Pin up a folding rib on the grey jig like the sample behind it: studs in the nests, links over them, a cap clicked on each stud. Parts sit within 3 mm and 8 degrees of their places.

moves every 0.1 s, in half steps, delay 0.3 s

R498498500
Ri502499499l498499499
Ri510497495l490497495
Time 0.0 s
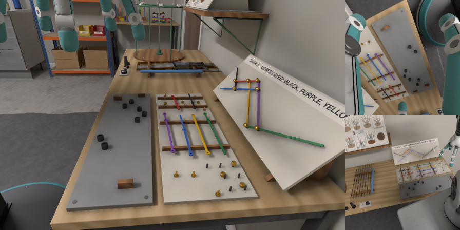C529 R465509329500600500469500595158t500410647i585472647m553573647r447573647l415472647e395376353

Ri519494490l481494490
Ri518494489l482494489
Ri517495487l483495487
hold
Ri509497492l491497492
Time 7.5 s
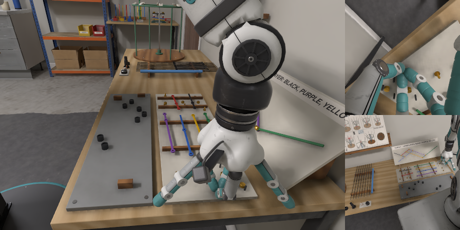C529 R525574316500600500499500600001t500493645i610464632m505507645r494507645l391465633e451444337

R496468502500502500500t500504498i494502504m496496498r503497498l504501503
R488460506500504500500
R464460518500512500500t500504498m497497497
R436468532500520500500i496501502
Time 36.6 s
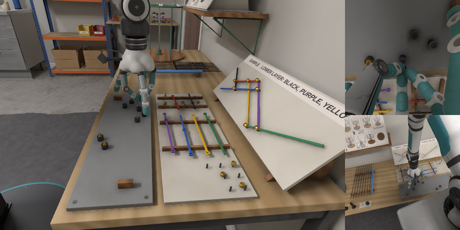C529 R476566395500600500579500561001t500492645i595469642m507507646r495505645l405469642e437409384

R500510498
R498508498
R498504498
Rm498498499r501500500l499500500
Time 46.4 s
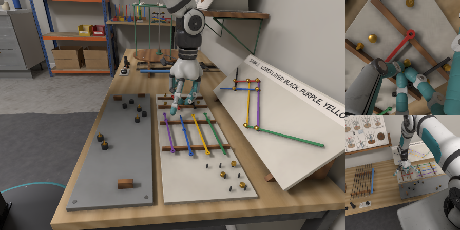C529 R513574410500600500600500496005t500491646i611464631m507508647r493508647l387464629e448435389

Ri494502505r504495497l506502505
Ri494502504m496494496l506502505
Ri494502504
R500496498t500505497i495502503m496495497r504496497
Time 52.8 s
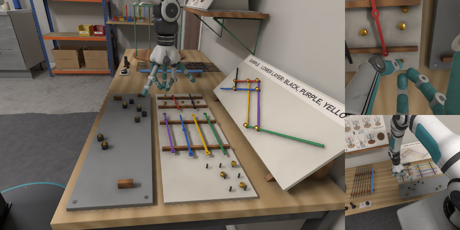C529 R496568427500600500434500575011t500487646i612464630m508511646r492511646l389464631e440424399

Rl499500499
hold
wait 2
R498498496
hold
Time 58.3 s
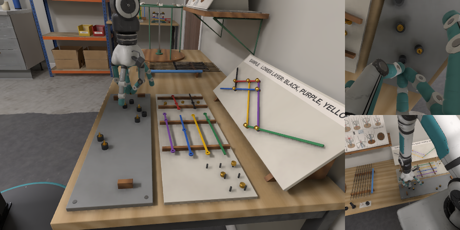C529 R467565408500600500409501542001t500492645i590471645m505507645r495507645l411471645e433408393

R498516498
R498512498
R500506498502500500500
R500502498
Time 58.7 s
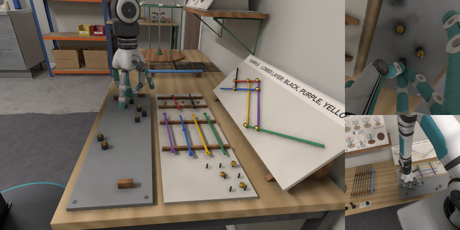C529 R467569408500600499409500542001t500492645i590471645m505507645r495507645l411471645e434411393

R500502498t500502499i499500500m498498499r502498499
Rt500501500i499500500m499499500r501499500
Rt500499500i501500500m500501500r500501500
Ri501500500
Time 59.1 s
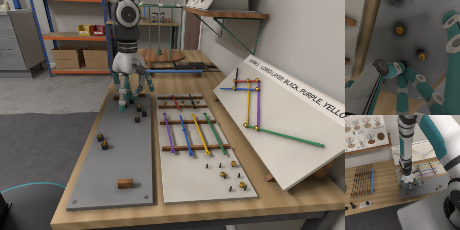C529 R467571408500600500409500542001t500492645i590471645m505507645r495507645l411471645e435412394

Rt500499499m501501499r499501499
hold
Rt500497500m502502500r498503500
Rt500496500i501500499m502503500l498500499
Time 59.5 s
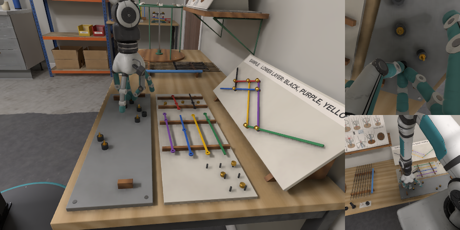C529 R467571408500600500409500542003t500491646i590471645m506508646r494508646l411471645e436412394

Rt500496501i512496493m502503501r498503501l488496494
Rt500496501i513496492m502503501r498502501l484495491
Ri513496492l485495490
Ri511496492r499501501l489497492
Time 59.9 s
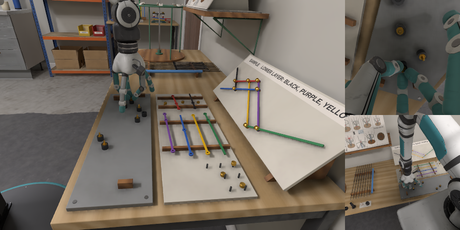C529 R467571408500600500409500542008t500488645i590471645m507509645r493510645l411471645e436412394

Ri509497493r499501501l492497493
Ri507498494m500501500l494498495
hold
Rt500501500m499499500r501499500
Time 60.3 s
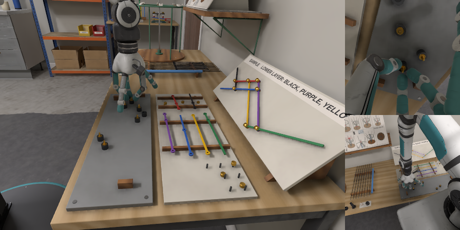C529 R467571408500600500409500542014t500484646i605466635m509512646r491512646l393465635e436412394

R498494498t500502499m499499499r502498499
R500488498t500507496i497501503m496494496r505494496l501500501
R504482496t500499500i501499499m500501500r501500500l499500499
R512478496500498500500t500503499i499500501m498497499r502497498l501500500
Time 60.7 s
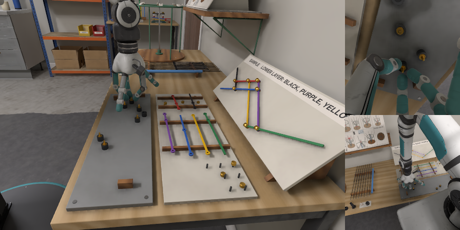C529 R467571408500600500409500542015t500484646i612464630m509513646r491512647l388464630e436412394

R542480492500496500500t500508496i495501504m495494496r505494496l503501503
R574488491500494500500t500514492i494502505m492490493r508490492l505502505
R598498487500492500500t500509494i494502505r506492494l506502505
R608506485500490500500t500492505i505499496m502506503r498505503l495498495
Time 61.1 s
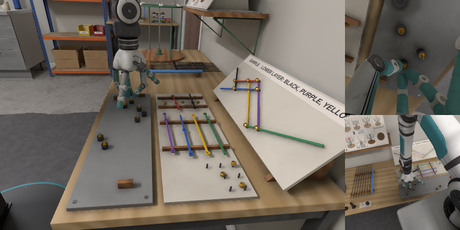C529 R469568408500600500409500541009t500487645i612464630m508510645r493510645l389464631e435410393

R586508487500492500500t500493504i503499497m501504502r499504502l495498496
R554504492500496498500i499500500l497499498
R524500496500498498500t500497502i503499497m501502502r499503502l497499497
hold
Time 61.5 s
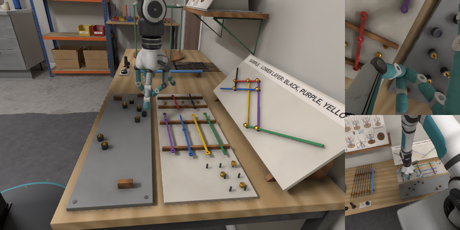C529 R488567406500600500407500536000t500493642i607465634m507506643r494506643l394466635e440416388

hold
hold
R516508494
R530516490
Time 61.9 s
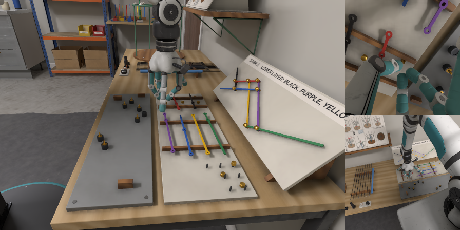C529 R496568405500600500406500534011t500487646i611464631m509511646r492510646l389464631e443420387

R522518492
R506512496
R498506502
R494502506
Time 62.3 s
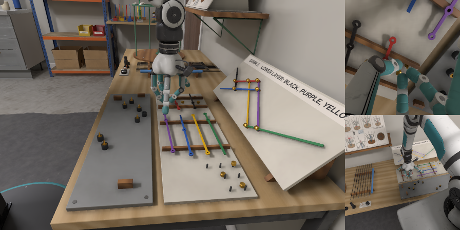C529 R499570404500600500406500534011t500486646i612464629m509511647r492511647l388463629e444423387

R492500506
R492500506m499501500
R492500508
R492498508
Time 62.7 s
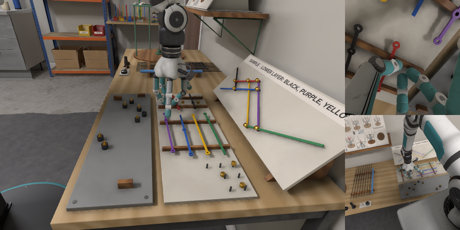C529 R500572404500600500406500534011t500486646i612464629m509511646r492511647l388463629e445425387

R494494504
R496486500
R484482500
R472482502
